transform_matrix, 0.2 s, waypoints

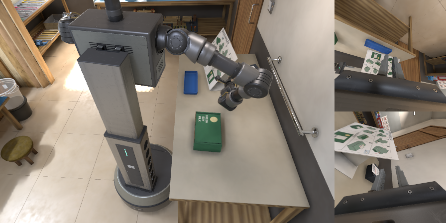R 391 -528 1015, 100 -5 -4, 3 -7 100, 30. L 394 89 1019, 33 -56 -76, 86 51 0, 12. Base. Camera -730 -453 1821, 64 21 -74, 26 -96 -5
right matrix: 0.054 0.034 0.998 0.391 0.996 -0.066 -0.052 -0.528 0.064 0.997 -0.038 1.015; gripper: 0.030
left matrix: -0.389 0.859 0.333 0.394 0.655 0.512 -0.556 0.089 -0.648 0.002 -0.762 1.019; gripper: 0.012
base: 0.000 0.000 0.000

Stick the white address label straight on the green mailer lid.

right matrix: 0.054 0.033 0.998 0.391 0.996 -0.066 -0.052 -0.528 0.064 0.997 -0.037 1.013
left matrix: -0.389 0.859 0.333 0.395 0.655 0.512 -0.556 0.089 -0.648 0.002 -0.762 1.018
